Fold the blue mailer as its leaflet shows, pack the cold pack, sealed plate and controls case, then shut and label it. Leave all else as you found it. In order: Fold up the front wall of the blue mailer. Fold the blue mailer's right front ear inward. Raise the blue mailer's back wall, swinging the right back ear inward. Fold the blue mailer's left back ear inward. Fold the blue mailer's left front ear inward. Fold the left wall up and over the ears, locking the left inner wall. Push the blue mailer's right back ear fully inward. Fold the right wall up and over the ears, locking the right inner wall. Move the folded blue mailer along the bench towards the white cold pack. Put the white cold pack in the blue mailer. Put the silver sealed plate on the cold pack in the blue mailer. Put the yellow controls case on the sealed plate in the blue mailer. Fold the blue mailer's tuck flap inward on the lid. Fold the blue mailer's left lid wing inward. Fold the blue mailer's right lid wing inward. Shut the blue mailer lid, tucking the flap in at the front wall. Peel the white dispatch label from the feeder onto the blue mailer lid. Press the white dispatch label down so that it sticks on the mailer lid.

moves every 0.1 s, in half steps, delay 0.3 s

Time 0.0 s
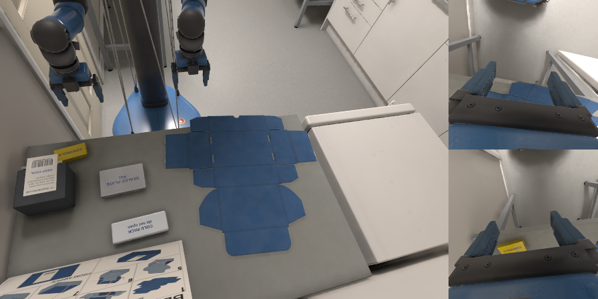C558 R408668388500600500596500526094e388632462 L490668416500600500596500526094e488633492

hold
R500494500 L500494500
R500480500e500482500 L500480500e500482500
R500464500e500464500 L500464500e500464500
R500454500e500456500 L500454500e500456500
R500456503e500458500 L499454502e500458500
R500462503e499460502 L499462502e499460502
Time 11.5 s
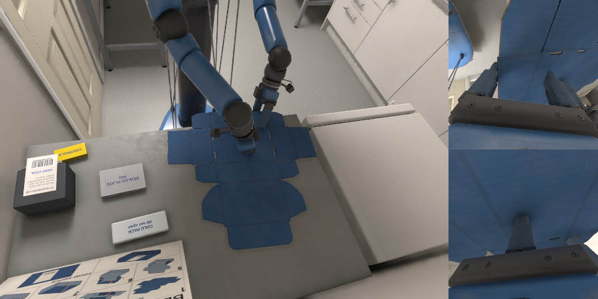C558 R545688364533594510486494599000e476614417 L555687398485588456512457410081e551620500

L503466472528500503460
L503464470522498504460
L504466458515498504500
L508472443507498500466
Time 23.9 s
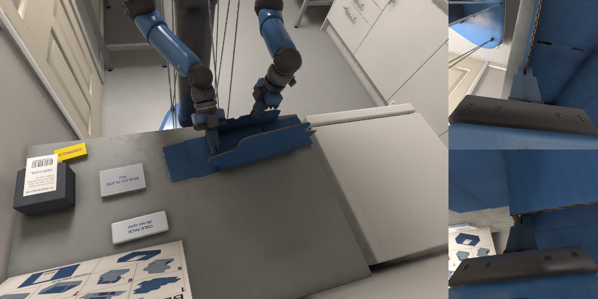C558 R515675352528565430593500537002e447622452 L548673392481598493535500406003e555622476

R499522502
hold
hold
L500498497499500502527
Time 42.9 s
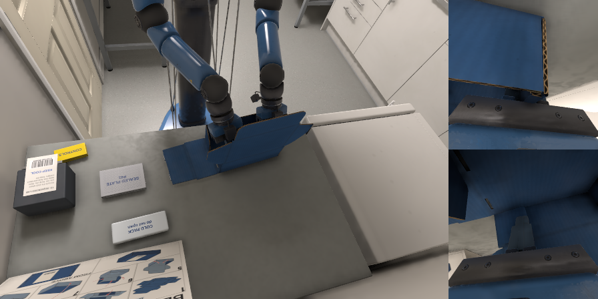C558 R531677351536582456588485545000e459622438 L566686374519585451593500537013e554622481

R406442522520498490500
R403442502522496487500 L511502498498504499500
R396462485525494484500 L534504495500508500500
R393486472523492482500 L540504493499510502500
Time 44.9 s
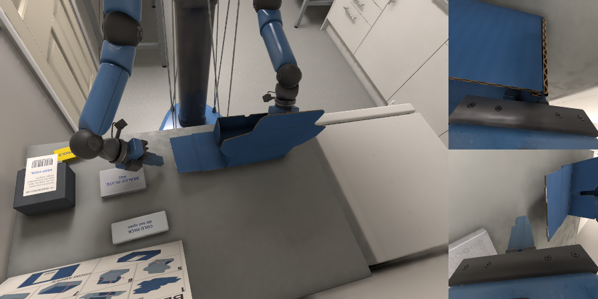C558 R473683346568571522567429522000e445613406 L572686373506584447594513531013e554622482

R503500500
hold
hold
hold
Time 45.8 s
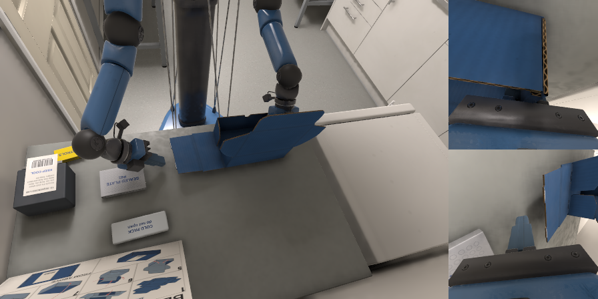C558 R479683348567571522567429522000e449615410 L572686373506585447594513531013e554622482

R530452510506500482540 L497508498503500482500
R539462512507500478540 L497510498501500488500
R549472515507500478540
R567482521505500486540 L500508500
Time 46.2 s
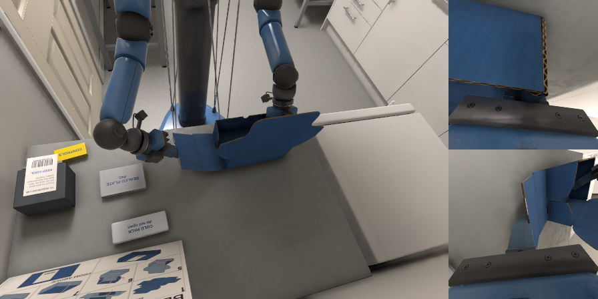C558 R488675351569569522566428521001e451617415 L572686373513585449595505531013e554622481

R584490525501500496530
R588498526
R582500527
R575500524
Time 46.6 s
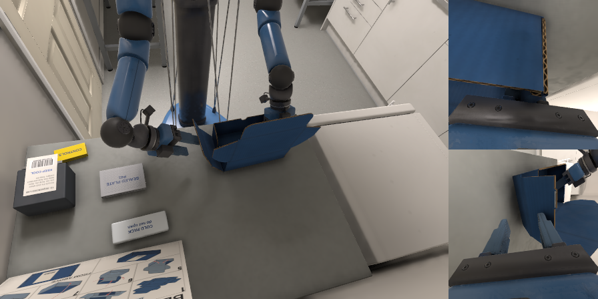C558 R501668355578558525555418518066e454618419 L572686373517585451595500531013e554622480

R566502519500500503495
R543504512496500512500
R521508506492500524500
R509510502490500533500
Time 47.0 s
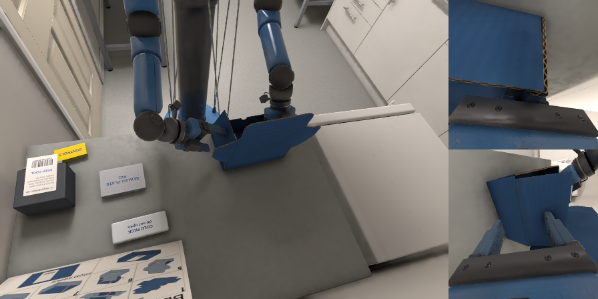C558 R519668361577558525555419518074e457619422 L572686373516585450595500531013e554622481

R506510502489500534500
R504512501486502532492
R504512498484504531500
R505512496483504530500
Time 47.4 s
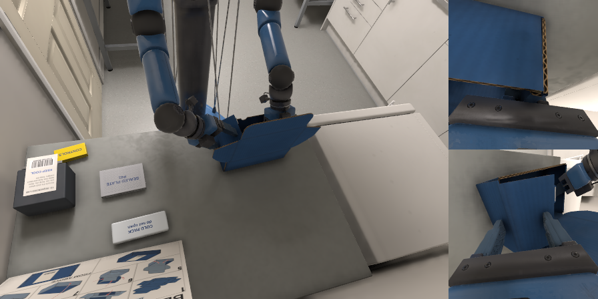C558 R523670362565573521569432523069e460619425 L572686373517585451595500531013e554622480

R504512495480506530494
R504516495480506527500
R505516494479504524500
R505520494479504524500
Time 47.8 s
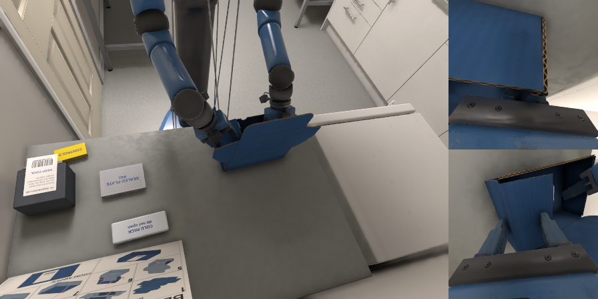C558 R523672362546588509584453528057e461620428 L572686373517585451595500532013e554622480

R502520494479504522496
R500520493480504517500
R503522492479504514500
R502522494480502513500
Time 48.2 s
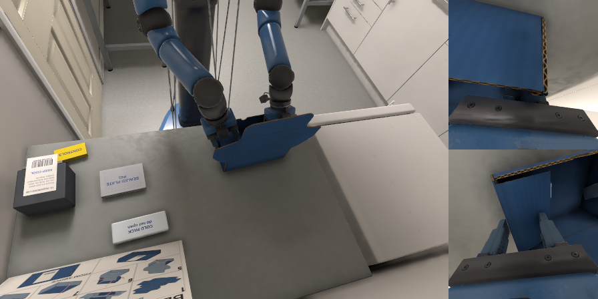C558 R524675361530595495591473530056e462620430 L572686373517585451595500532013e554622480

R500524493479502512492
R497530490474502511500
R500536490472500507490
R498532489474500501500
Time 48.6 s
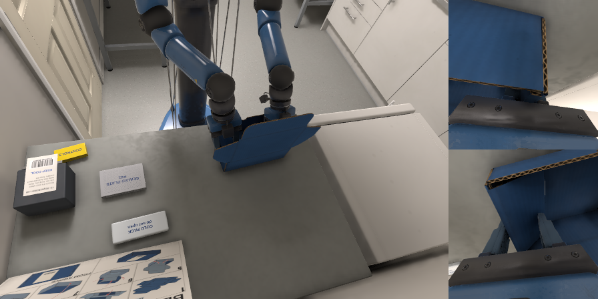C558 R524678360518596479594489531052e463621433 L572686373517585451595500532013e554622480

R502526491479500494462
R495516494489500492500
R494512495498502489500
R489514494504502488500
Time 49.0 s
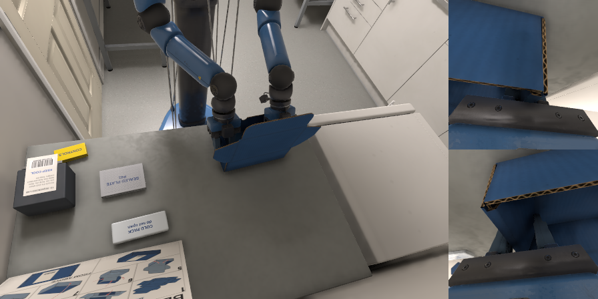C558 R522684357513590458595501531033e459622438 L572686373517585451595499532013e554622480

R491514496504502488500
R492516497499502504500
R492516497495502516500
R494516498500502503500
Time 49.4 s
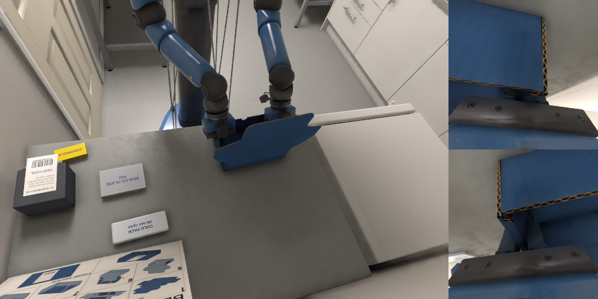C558 R521683356522588458594492532017e457622441 L572686373517585451595499532013e554622480

R497516498506500485500
R497516498502500501500
R495516496496500519500
R497516498502500501500
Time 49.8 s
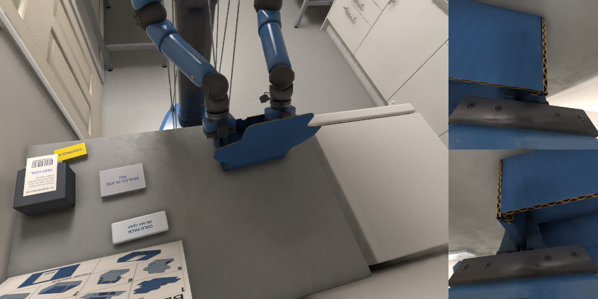C558 R521683356519588456595494531015e457622441 L572686373517585451595500532013e554622480

R498514499509500482500
R498514499504500495500
R497514498497500518500
R498514499501500506500
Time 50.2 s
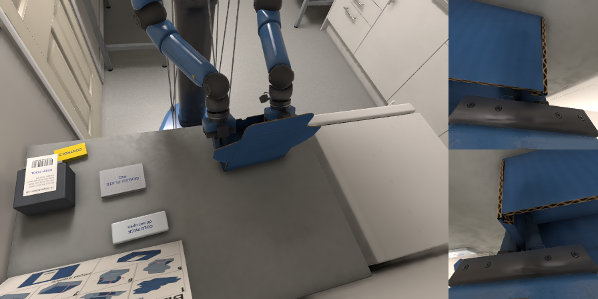C558 R520683356519588456595495531014e456622441 L572686373517585451595500532013e554622480

R500512500506500485500
R500512500505502494500
R498512499501500506500
R500512497501500506500
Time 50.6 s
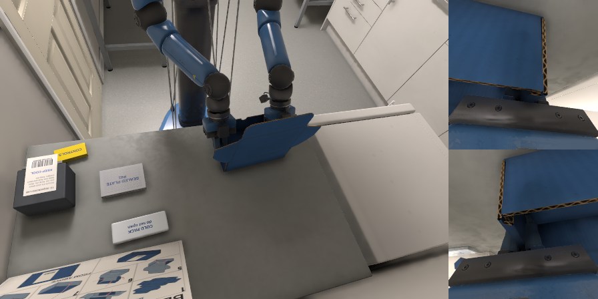C558 R520684356517588455595498531013e457622440 L572686373517585451595499532013e554622480

hold
hold
R501520496494500498500
R502528494488498496500
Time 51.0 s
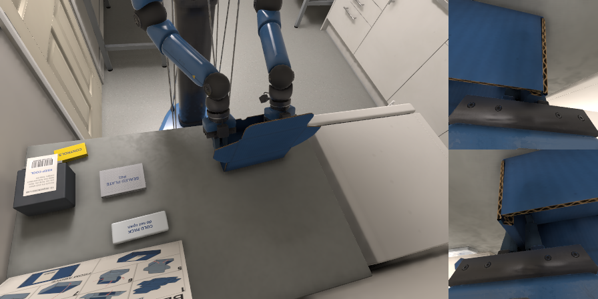C558 R520684356515588455595500531013e457622440 L572686373517585451595499532013e554622480

R502538494486500495500
R501544496490500497512
R498544499
hold
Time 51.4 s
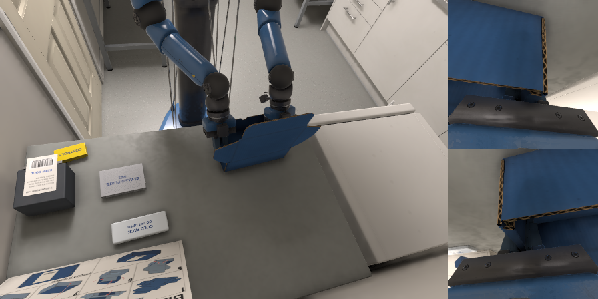C558 R520684355517585449595500532014e456622441 L572686374517585451595499532013e554622480

hold
hold
hold
hold
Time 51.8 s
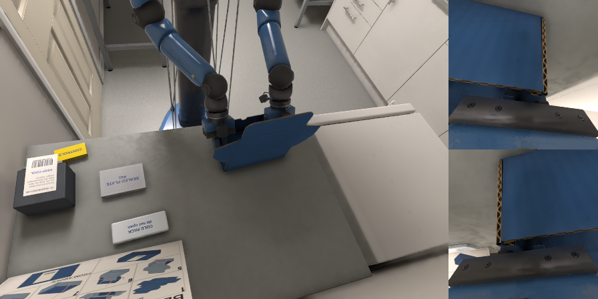C558 R520685355518583446595500532013e456622442 L572686374517585451595499532013e554622480

hold
R497524498
R494490508499504502500
R489450522503504502500
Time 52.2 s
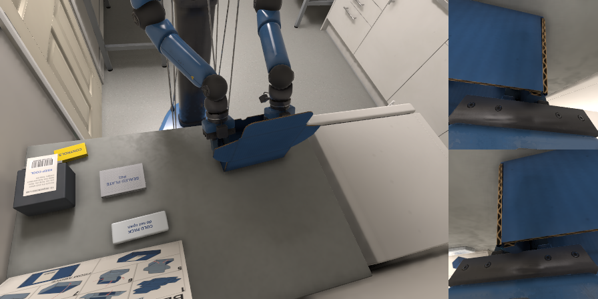C558 R521686355518584449594499533025e456622441 L572686374517585451595499532013e554622480

R482414527504504501500
R473406530506506499540
R459416504509512494540
R446430472514520491540 L497506498497498500500
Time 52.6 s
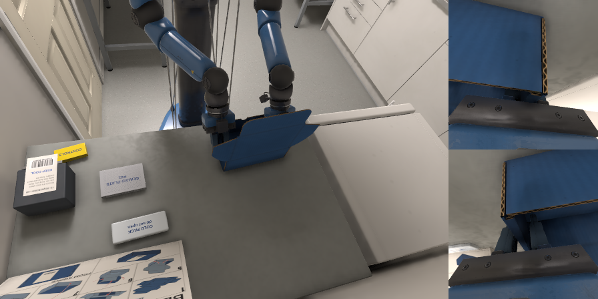C558 R518676360516587453595499531025e453622444 L572686373516585451595500531013e554622481

R437438445518526486540 L481494496498486499500
R432442431519530484537 L462480491498474499500
R429440424519532484500 L451470488498470499500
R428442426519534484500 L448472486499470502500
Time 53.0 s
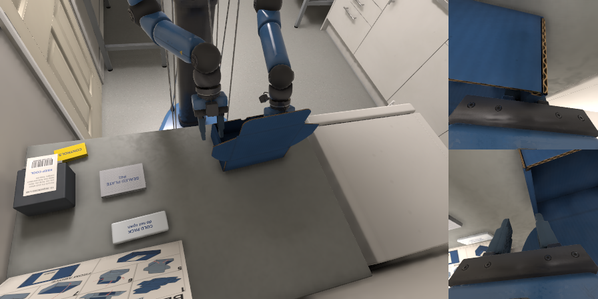C558 R509661358516589458598493520051e452622445 L571686374517585451594500533013e554622480

R427446425520536483500 L447478487499470502500
R428452423523538482500 L447482487499470502500
R430458417523542482500 L446484485500470503500
R431468415525546484500 L449486484502472501500
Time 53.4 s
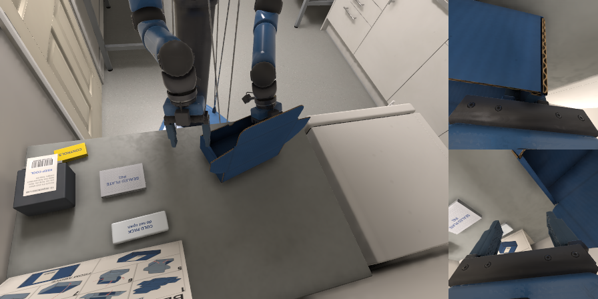C558 R494648341518593467598479494081e457621433 L561680371529585455585500553013e554622477

R442488421525546486500 L467492490500484500500
R454508428524548491500
R473540440522550497500
R490568450520552503500 L503498502499500502500
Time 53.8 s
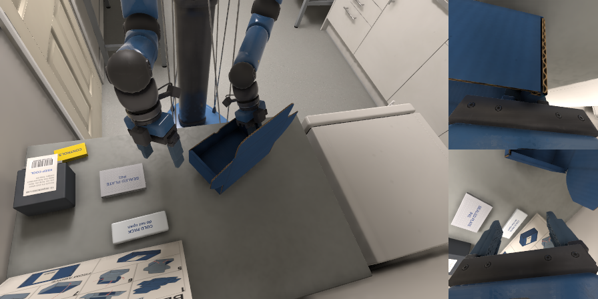C558 R479640323522595479586471458081e457615412 L550677368538585462571499570013e551621467

R503592462516554515500 L502500501
R509602474513552522500
R512608497517552520500
R512602517521548516500
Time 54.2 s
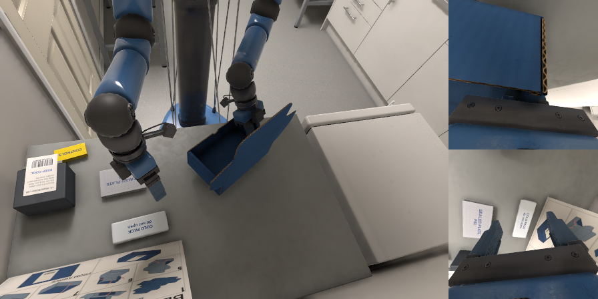C558 R473651310516598488563480425081e456607396 L549677368538585462571500570013e550621466

R508564519514530508500
hold
R500500503
hold
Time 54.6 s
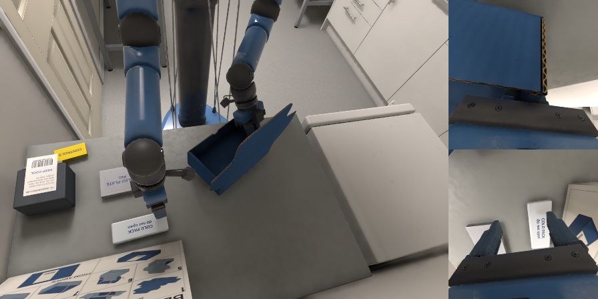C558 R476673310500600501531501405081e462600388 L549677367537585462571500570013e550621466

hold
hold
L501500498
hold
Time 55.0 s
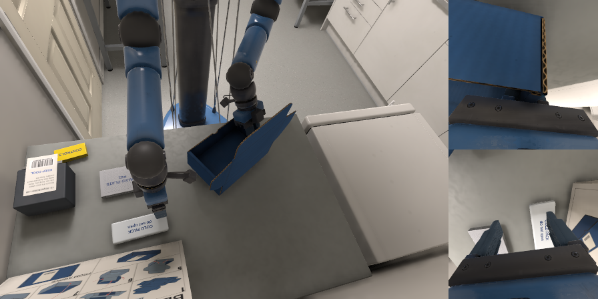C558 R476673311500600500531500405081e462600388 L549677368538585462571500570013e550621466

hold
hold
B500499500
B504493499
L500500500 B512484498
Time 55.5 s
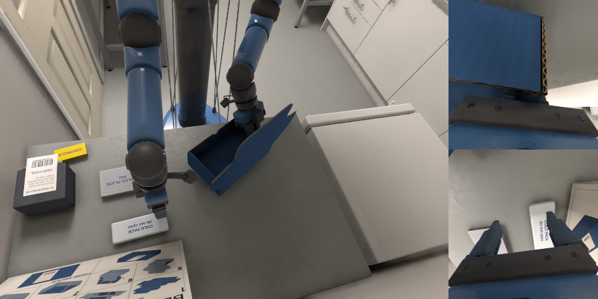C558 R476674310500600500531500405081e462601388 L549677367537585462571500570013e550621466

B520476497
B523472496
B521474496
B515482497
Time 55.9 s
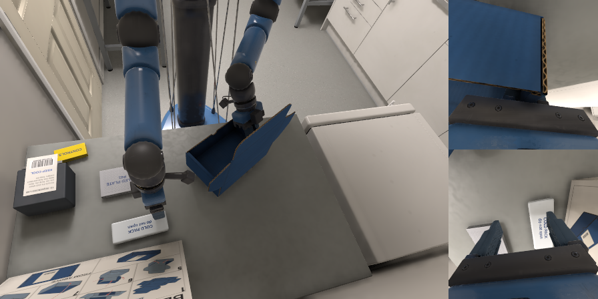C558 R473672307500600499531499405081e457601382 L547677364537585462571501570013e546621460

hold
hold
hold
hold
